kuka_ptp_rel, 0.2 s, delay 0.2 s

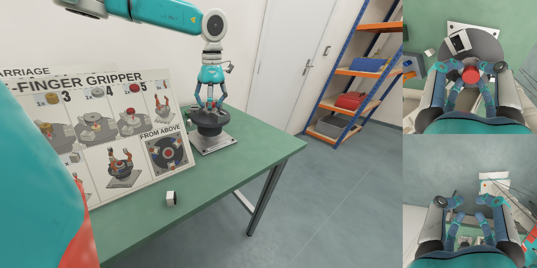R joints 88 82 -73 115 -74 91 101, 398 -325 322, 0 -1 -100, -66 75 0, 33, tips 0 -23 123, 23 0 123, 0 23 123, -23 0 123. L joints 67 66 -73 92 -92 78 -13, 489 357 147, 1 0 -100, 62 -79 1, 36, tips 0 25 123, 25 0 123, 0 -25 123, -25 0 123. Torso joints 575. Base. Head 44 33. Camera 140 62 320, 60 58 -55, 70 -72 0

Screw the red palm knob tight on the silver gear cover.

R: PTP_REL {A1 -0.02, A2 -0.05, A3 -0.03, A4 -0.06, A5 -0.03, A6 -0.02, A7 -0.02}
R: GRIP(32.7)
L: PTP_REL {A1 -0.28, A2 0.00, A3 0.30, A4 -0.10, A5 -0.14, A6 -0.06, A7 25.41}
L: GRIP(36.1)
